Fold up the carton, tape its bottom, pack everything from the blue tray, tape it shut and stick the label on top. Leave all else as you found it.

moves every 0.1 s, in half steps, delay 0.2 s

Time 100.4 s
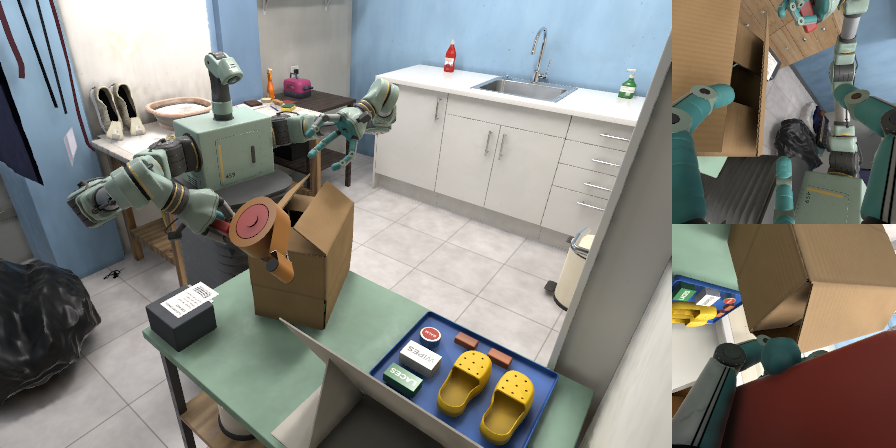C530 R451619451574557537507439579023t500500638i482488598m532480586e361618472 L489600511431546445464411471101t500558646i550471647m449471647e532606606

R505350509500496430500i529527424
R496348505501498432500t500508496m449521434
R487350501502500433500
R481350500502502433500
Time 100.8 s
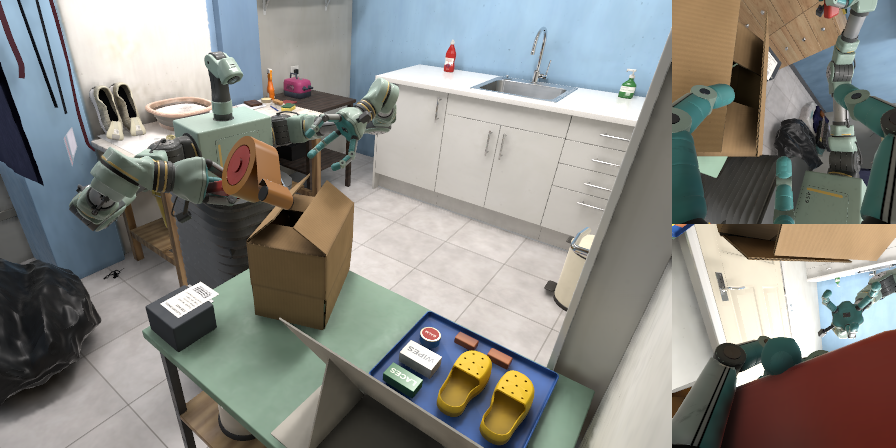C530 R454594453588523541480440578023t500501638i482488597m532480586e362620471 L489600511431546445464411471101t500558646i550471647m449471647e532606606

R473352497503504435500t500508495
R466354494504506437500
R457356491507506438500
R450360486510508438500
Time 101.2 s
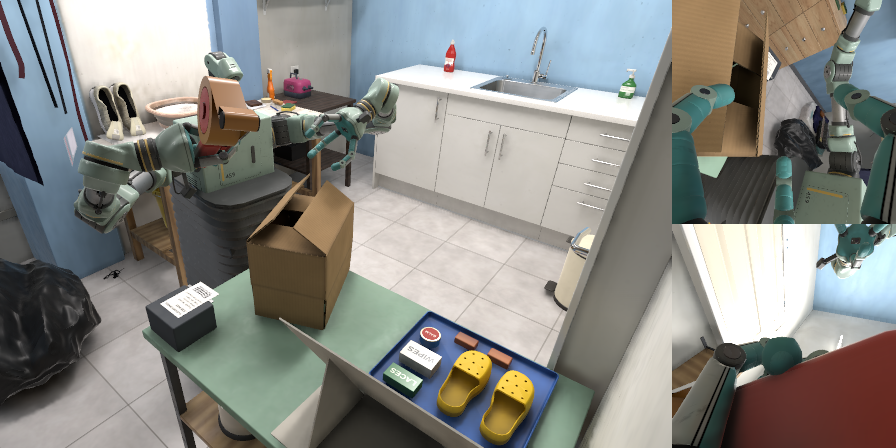C530 R451569452591488540460449576024t500502637i482488597m532480585e364621471 L489600511431546445464411471101t500558646i550471647m449471647e532606606

R443364483512508437500t500508495i528528425
R436368478515510440500t500508496
R428374473518510440500
R421380465521510441500
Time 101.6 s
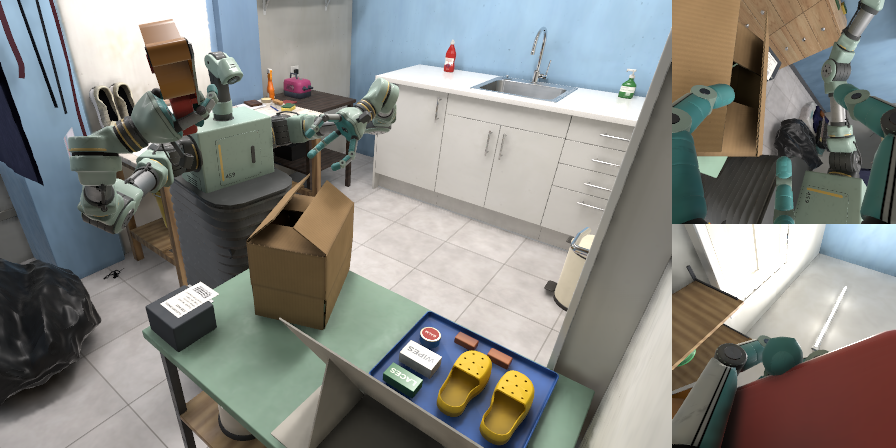C530 R442545448582454534447461575024t500501636i483489597m533481585e368622471 L489600511431546445464411471101t500558646i550471647m449471647e532606606

R414388458525508441500
R410398451528508441500e549496504
R406408444534508443500e549496504
R409420440537506448500e545494506
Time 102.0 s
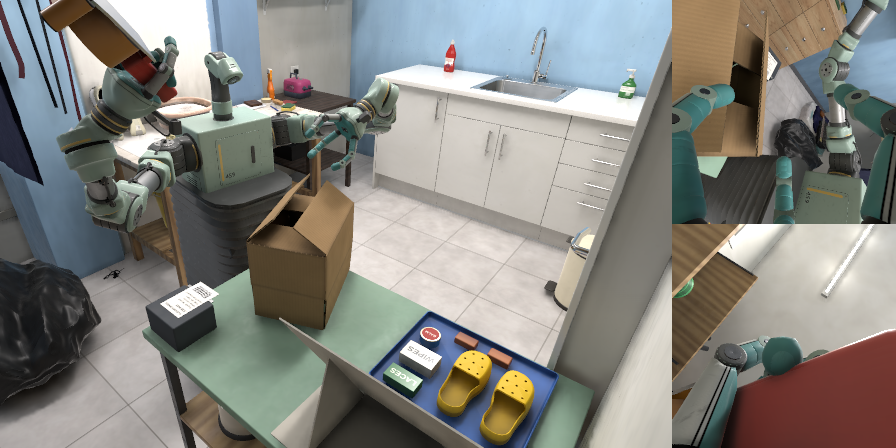C530 R428525441563425521439470573024t500501637i483489597m533480585e373622471 L489600511431546445464411471101t500558646i550471647m449471647e532606606

R434444455527504463500t500507495i527529426e534492506
Re521494504
Rt500507495
Rt500505498
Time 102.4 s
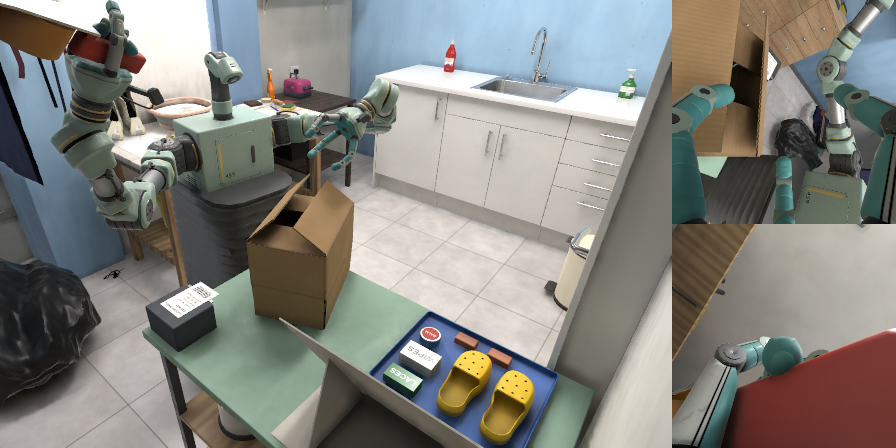C530 R414513430540409503434473570024t500502636i483489596m533480585e379621471 L489600511431546445464411471101t500558646i550471647m449471647e532606606

R501494509
hold
hold
Ri527530426
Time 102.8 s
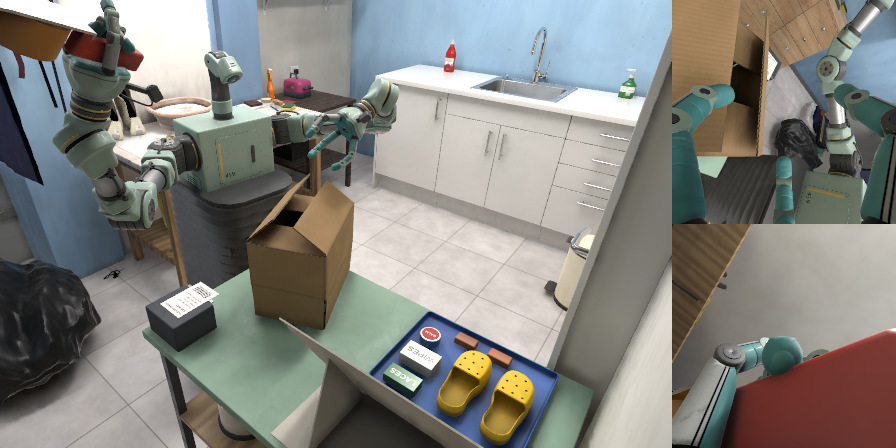C530 R413512430539408502434473570025t500503636i483488596m533480585e380621471 L489600511431546445464411471101t500558646i550471647m449471647e532606606

R502494511498500504500t500506497
R501494513t500508495
Rt500508496
hold
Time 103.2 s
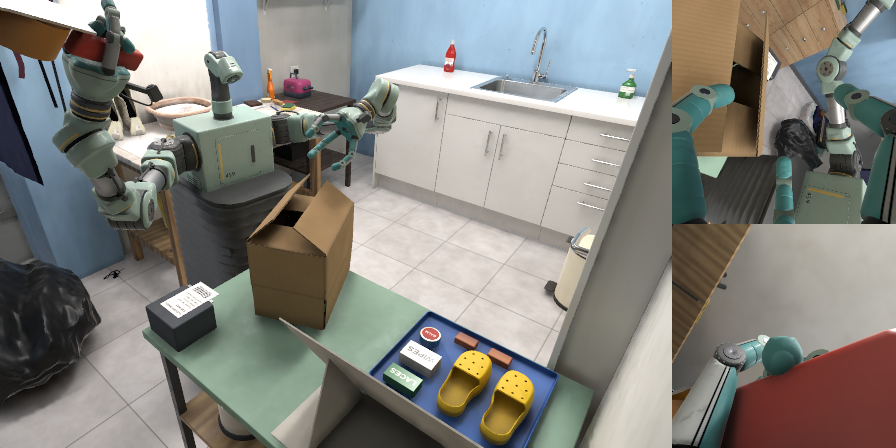C530 R413512430539408502434473570023t500501637i483488596m533480585e380621471 L489600511431546445464411471101t500558646i550471647m449471647e532606606

Rt500508496
R501494506
hold
R492490498501500497500
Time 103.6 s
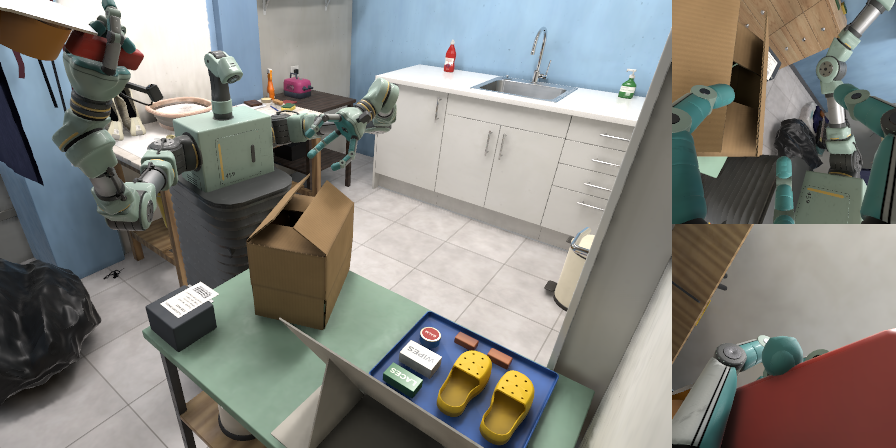C530 R413512430540408502434473570024t500501637i483488596m533480585e379622471 L489600511431546445464411471101t500558646i550471647m449471647e532606606

R463478469517500481500t500508495
R433472435535500465500
R417478407552498455500t500507497
R422494393562494456500
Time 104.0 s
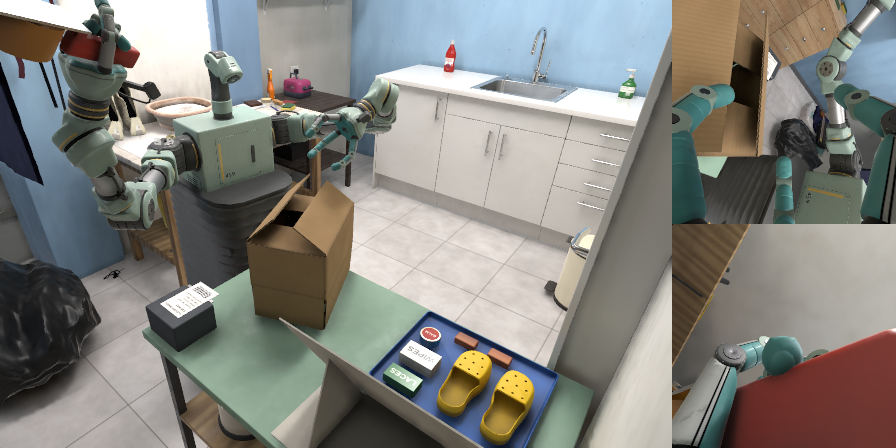C530 R410511427534406497432473568025t500502636i483488596m533480585e380621471 L489600511431546445464411471101t500558646i550471647m449471647e532606606

R439518382570490458500
R461538379573484462500
R487560384576478467500
R510574392575474474500
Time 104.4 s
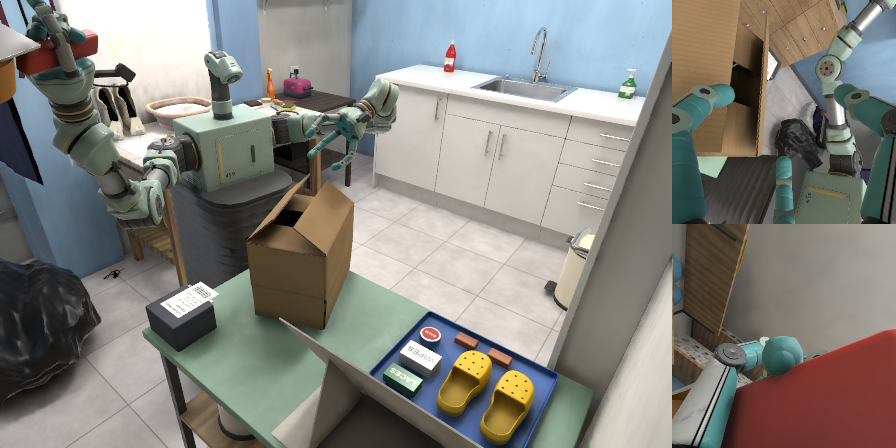C530 R397511407511408463423468555025t500502636i483488596m533480585e384621472 L489600511431546445464411471101t500558646i550471647m449471647e532606606

R534586405572470480500
R554592419571466486500
R577596438565462492500t500508495
R593596456561460496500t500508496
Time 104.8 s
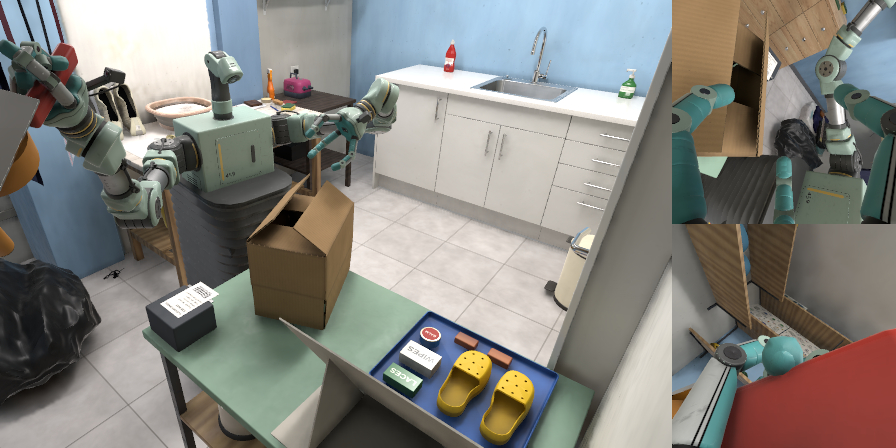C530 R399525388507430429411463527024t500501637i483488596m533480585e384621472 L489600511431546445464411471101t500558646i550471647m449471647e532606606

R603594474556460500500
R609592488551458504500t500508496
R616586503548458506500
R616582515543458509500
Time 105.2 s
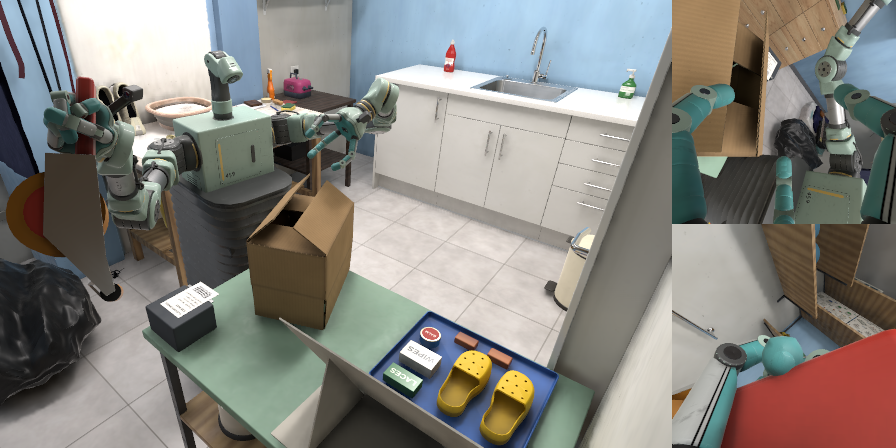C530 R415542379523458412408462494024t500501637i483488596m533480585e383621472 L489600511431546445464411471101t500558646i550471647m449471647e532606606

R618576530539458511500
R618574542538456513500e524496505
R618568553534456515500t500508495e526496505
R615566560533456516500e526492505
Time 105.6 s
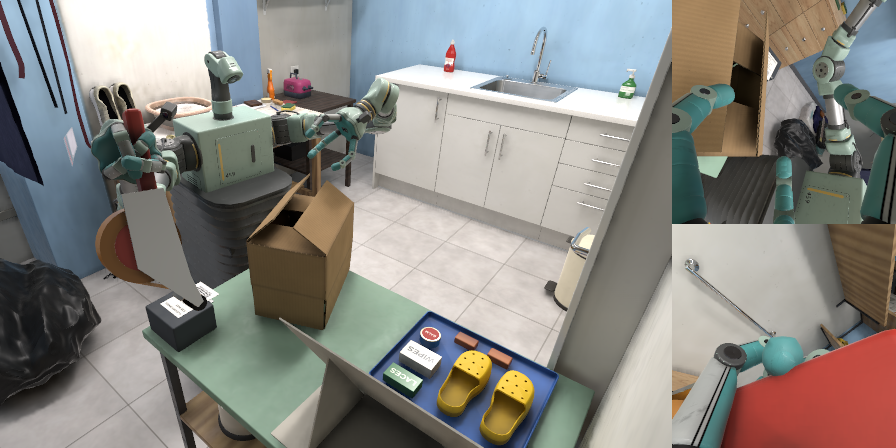C530 R435558381546482413415463463024t500502636i483488596m533480584e386622472 L489600511431546445464411471101t500558646i550471647m449471647e532606606

R613562568528454516500t500506497
R610562576526454517500
R604560585525454518500
R602554593522454522500
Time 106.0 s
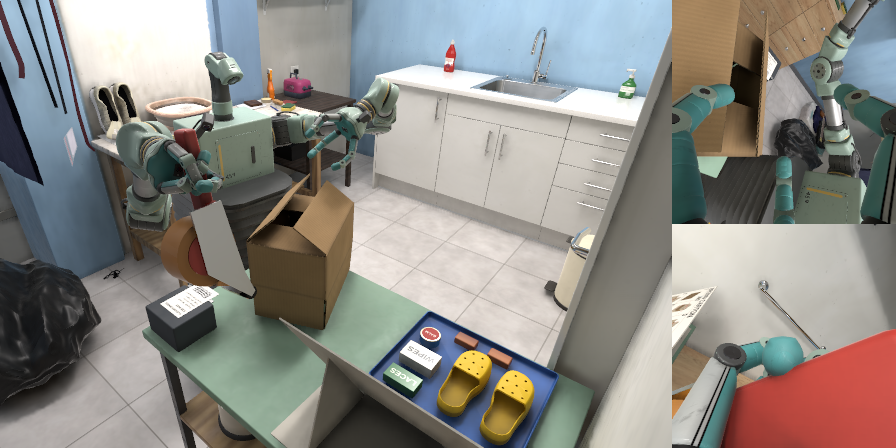C530 R455570390567501426431465436025t500502636i483488596m533480584e390622473 L489600511431546445464411471101t500558646i550471647m449471647e532606606

R598552598520454523500
R588546590517458520500
R558530563513470513500
Rt500508495
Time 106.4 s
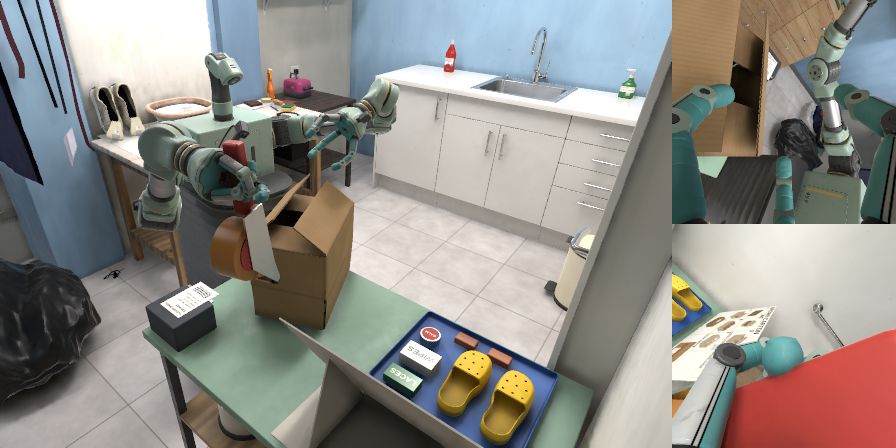C530 R472581406583517447454468417024t500502637i483488596m533480584e395623475 L489600511431546445464411471101t500558646i550471647m449471647e532606606

Rt500508496
hold
Rt500508496
hold
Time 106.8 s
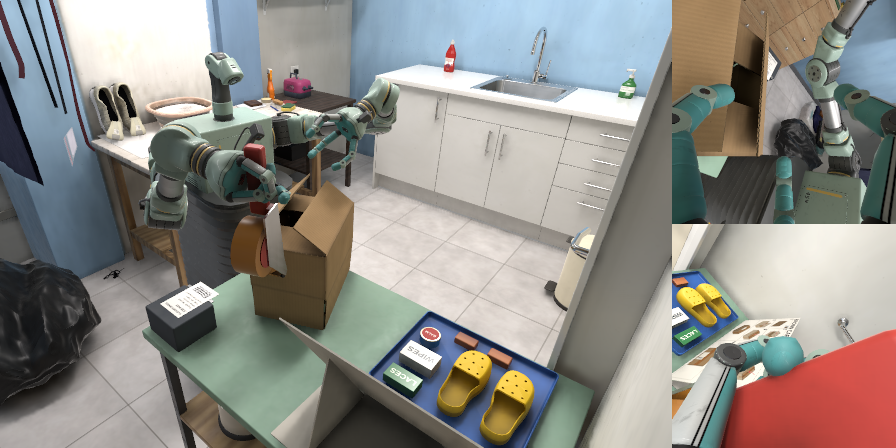C530 R478585411587523456463470412024t500501637i483488596m533480584e398623476 L489600511431546445464411471101t500558646i550471647m449471647e532606606

R499496505504500502500
R499498505 L495502496
R499504510 L482514474500496500500
R500510512503500501500t500508495 L469528448498492501500
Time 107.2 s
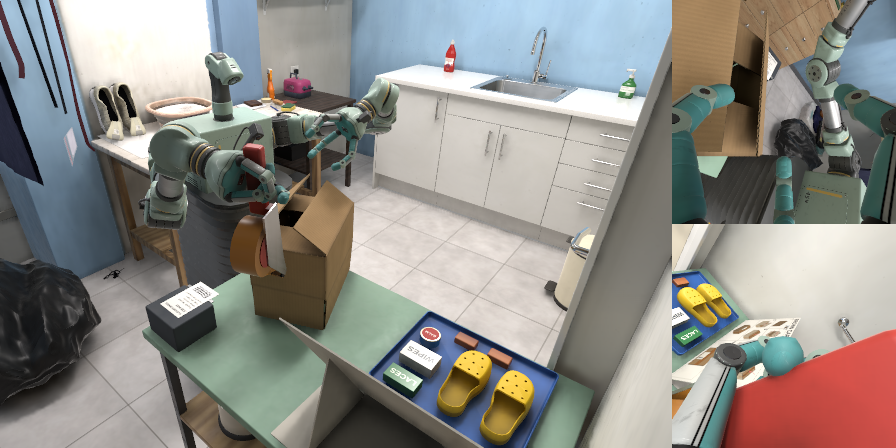C530 R478585411587523456464470412024t500501636i483488596m533480584e398623476 L489600511431546445464411471101t500558646i550471647m449471647e532606606

R499516514 L459538431498488501500
R498516513503500498500t500507497 L459544431498490501500t500497500i498502500m503502500
R498516515 L471550455498492501500t500495500i492505500m508505500
R499516517503498498500 L486554480t500501500i499501500m501501500
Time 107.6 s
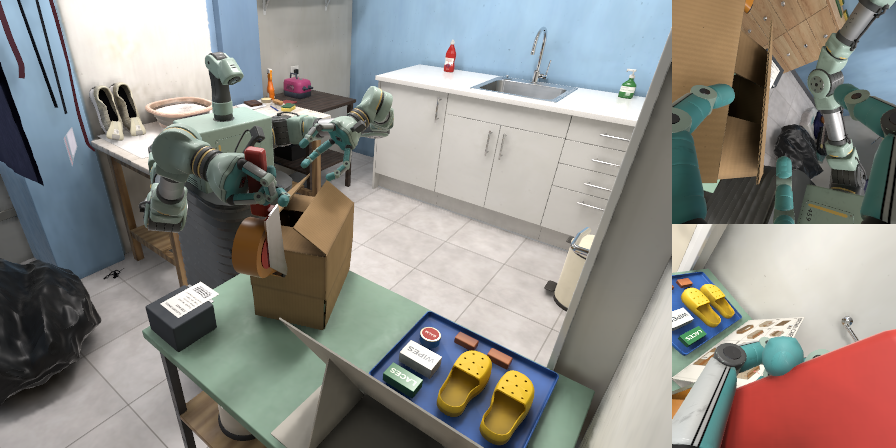C530 R478587413587523457464471411025t500503635i483488596m533480584e398625475 L484605503433546442465411470100t500558646i550471647m449471647e531608601

R500514519 L497554499t500498500i497501500m503502500
R501514521 L501554506t500498500i497501500m503502500
R502514520 L501550506m504502500
R502514520503498501500 L501548506t500497500i496503500m505502500
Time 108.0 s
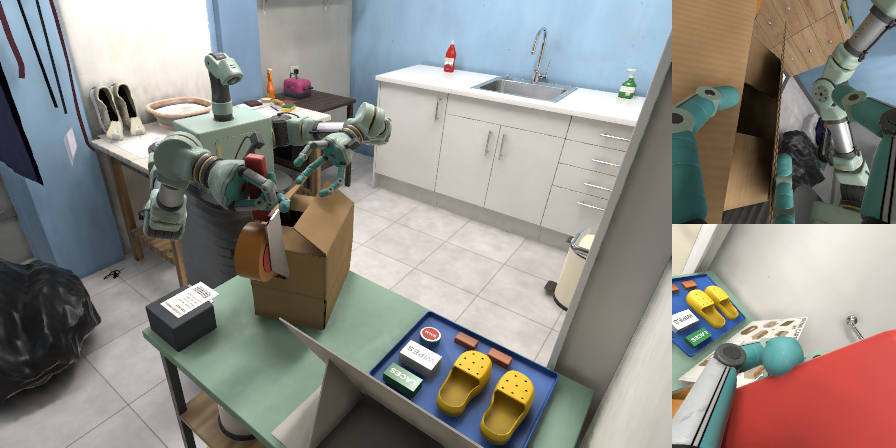C530 R478590415588522457464473411025t500503636i483488596m533480584e397630475 L482614498434545440467411469092t500555646i546473647m453474647e530613598

R502514520t500508495 L500546504t500496500i496502500m504501500
R502512520t500508496 L500544504t500495500i495502500m505501500
R503512521 L500542504t500495500i496500500
R503510521t500508496 L500540504t500495500i495500500m505500500
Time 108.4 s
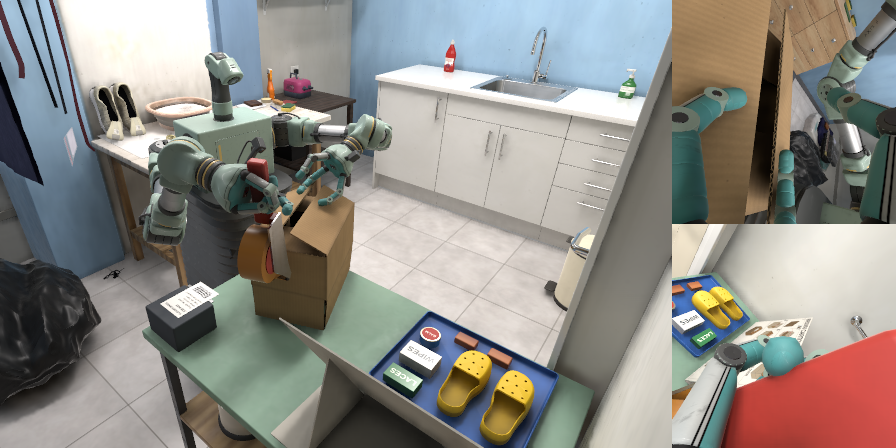C530 R478593417588522458464474410024t500501637i483488596m533480584e396634475 L482622498434545440467411470080t500551646i541479646m459479646e532619599

R504512523 L500538504t500495500
R503510521 L500538504t500495500i495499500m505500500
R504508523 L500534504t500495500
R505508525 L500530504t500495500i494498501m505499501
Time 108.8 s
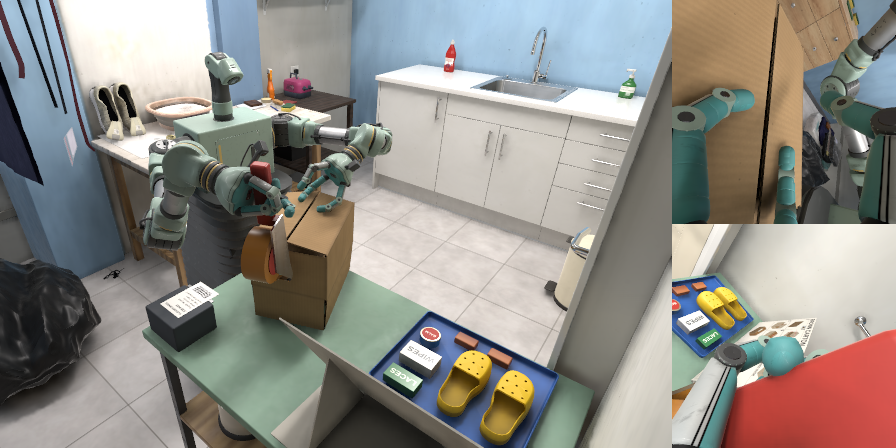C530 R479596420588522458464474410024t500501637i483488596m533480584e396637475 L482628499434545440467411470068t500545646i537483646m464483646e532623600

R508502533t500508495 L499526503t500495500
R510500541 L499520503t500495500
R511496547 Lt500496499i492498499m508498499
R511498542t500506497 L498514501t500488497i482503495m518503495
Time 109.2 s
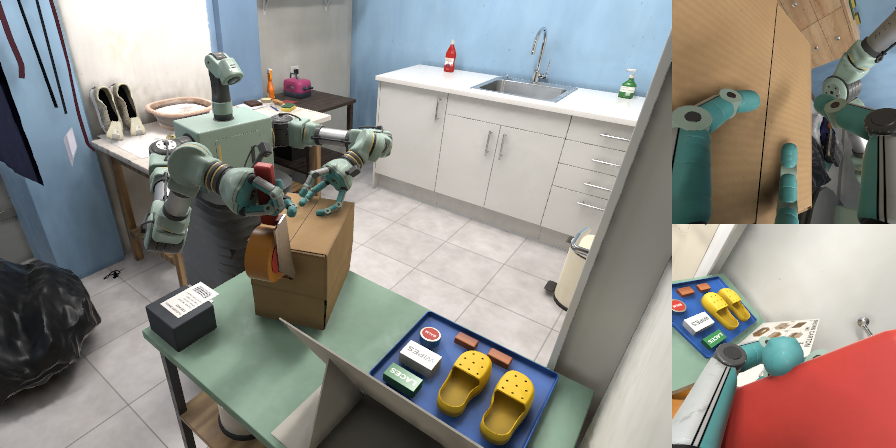C530 R480598424588522458464474410025t500502636i483488596m533480584e395640475 L483631499434545440467411470059t500539646i534487647m465487646e533625601

R507496531t500505498 Lt500499500i499496500m502496500
Li503493502m498493502
Li508489504m492489504
Rm448522435 Lt500502501i509488503m492488504
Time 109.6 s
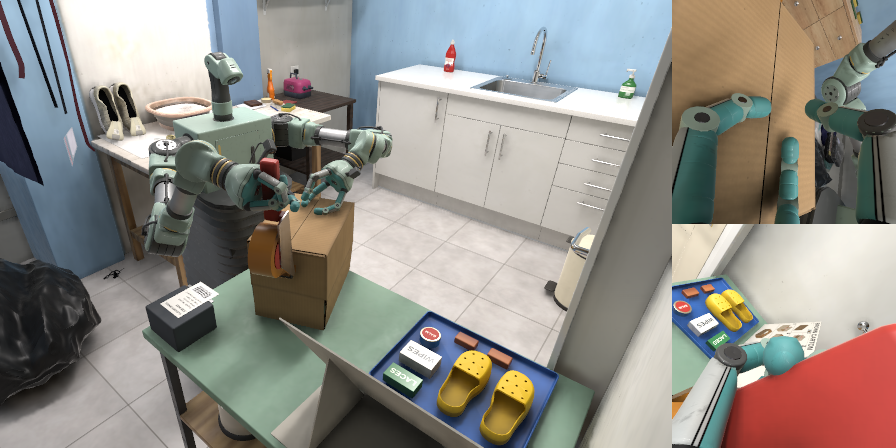C530 R481598430588522458465471411025t500504635i483489596m533481584e396642476 L483632499434545440466411470041t500532645i525492644m474493644e533626601

Li509487502m492486503
R504494507 Li509486501m492485502
R504478511508502498500t500505497 Li508486502m492484502
R506454518505504497500 Li507485502m491483502
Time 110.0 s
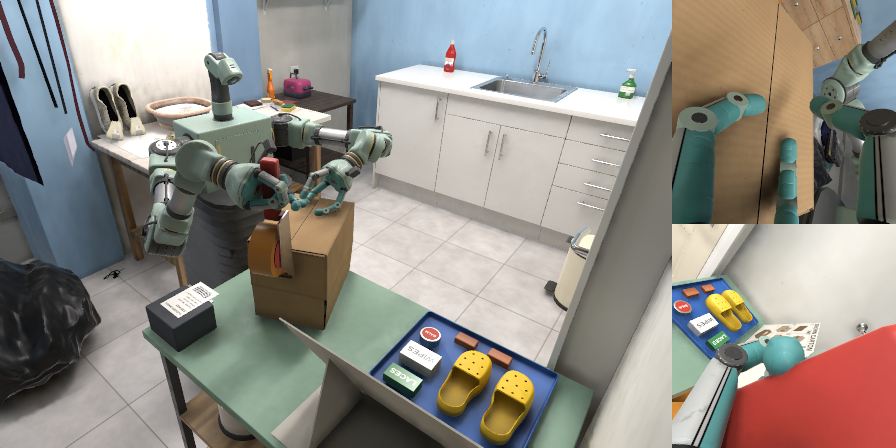C530 R481598430588522458465470411024t500502636i483489596m533481584e395642476 L483632499434545440466411470048t500536647i529489646m472489646e533625601

R506434526501506497500 Li507485501m491482501
R510426533496504500500 Li507484501m491482501
R513430537494502501500 Li507484501m490481501
R514432538492502502500 Li507484501
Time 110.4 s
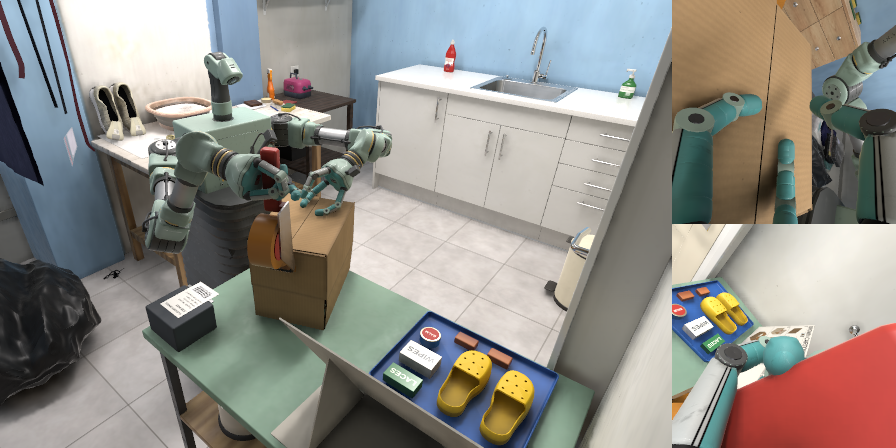C530 R481592432588520456463468413024t500502636i483489596m533481584e397640476 L483631499434545439466411470051t500536647i530486646m472486646e533625601

R514440543490502503500 Li507484501m489481501
R515446552489502504500 Li507483501m489481501
R518458561489500504500 Lm488480501
R520472569489500504500t500503499
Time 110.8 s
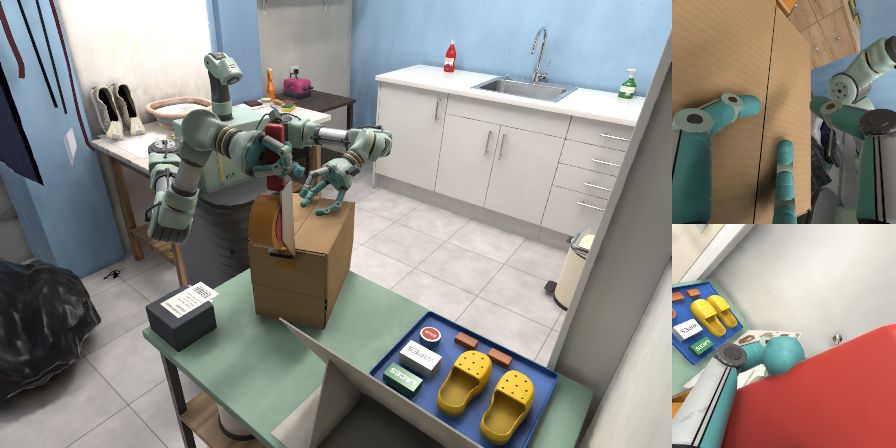C530 R483582437587517454464458417025t500503636i483489596m534481584e399633476 L483631499434545439466411470052t500536647i530484646m472485646e533625601

R523488577490500503500m448523435 Li507484501m488480500
R523496582490502503500 Lt500498500i504488501m493486501
R523500582497502502500e534508515 L505500501t500495500i497498501m502497501
R522502576503500501500 L512474497t500495500i496500501m503500501
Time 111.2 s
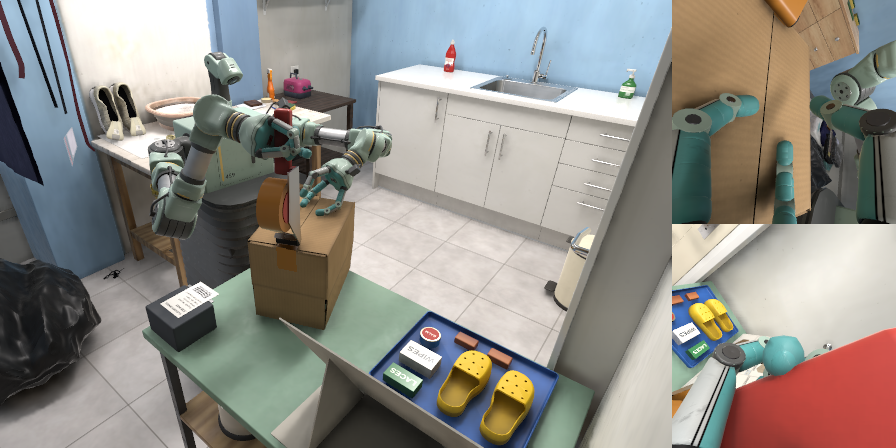C530 R486578448587515452465451420024t500501637i483488596m534480584e402630477 L483631499434544439467410471053t500535647i531483646m471484646e533625601

R507510516520500495500 L531462486t500495500i496500501m504500501
R483518440539500488500t500505497 L554464473i495502500m504502500
R466528388552500485500 L571482463t500495499i494504498m506504498
R460536375552500485500t500507496 L576496455t500499500i498501500m502501500
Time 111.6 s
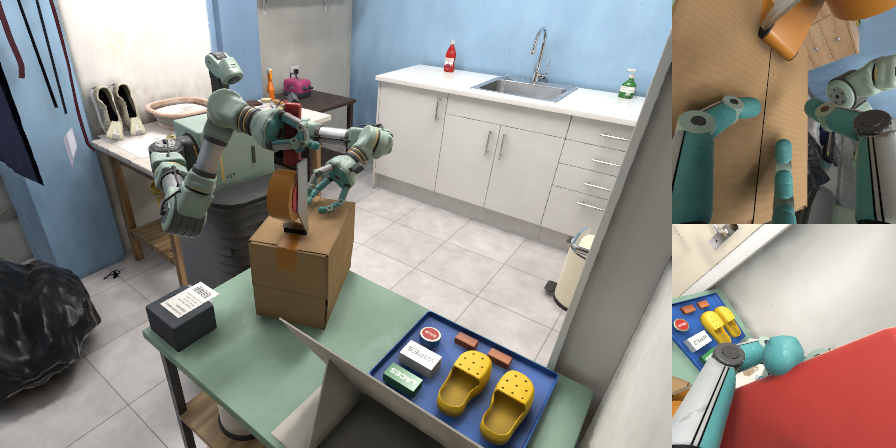C530 R489578457587517453464455418024t500500637i483488596m534480584e407630479 L486628498434545440467411469046t500530647i528483647m474484647e532623600

R466536397544498488500 L564522462i499501500
R475534422534498491500 L544548476
R482530446525498495500t500508496 L523554491
R486528462517498497500
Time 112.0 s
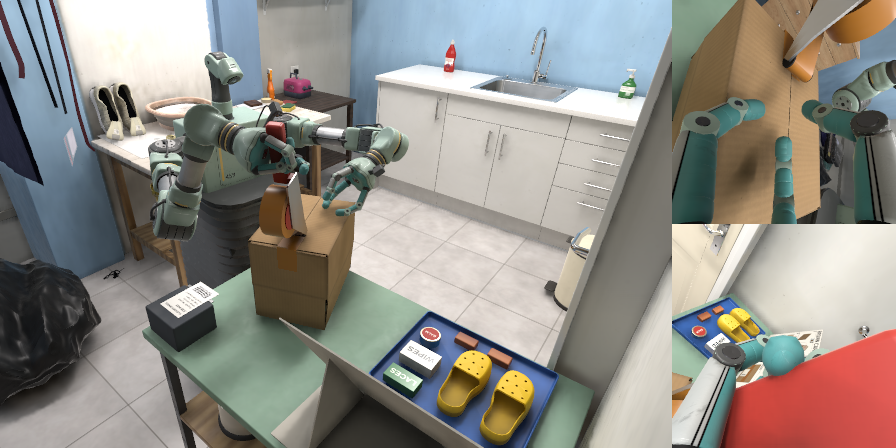C530 R484584438588523460462484409024t500500637i483488596m534480584e402632477 L498628490434545440467411469040t500528647i524486647m476486647e529621594

R490520476509500499500m448524435 L503520501
Rt500508496 Li501495501m499495500
Rm445526439 Li501494501
Rt500507496m443527438 Li502493502m500490501
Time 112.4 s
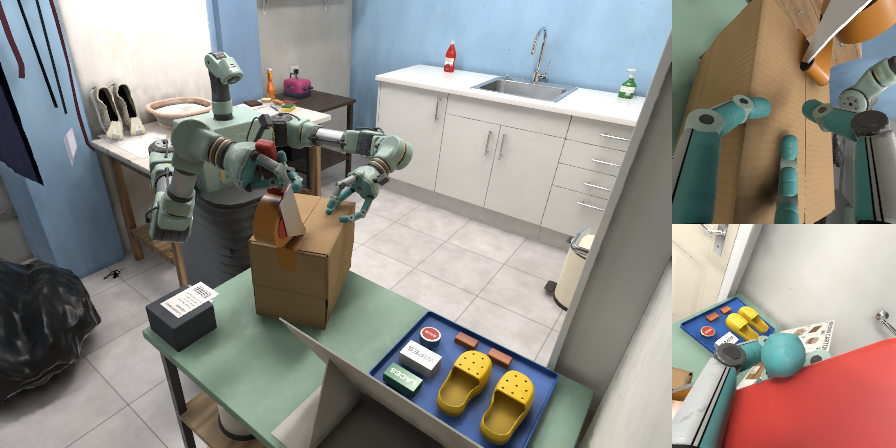C530 R482589432589526463463495407027t500501636i482487594m536479581e400633476 L500632490434545440467411470036t500528647i524492646m475493646e529624593

Li503491502m500488501
Rt500506497 Lm500487502
R503496510497498499500 Li504490502m500486502
R517492536495492496500 Li504489502m500485502
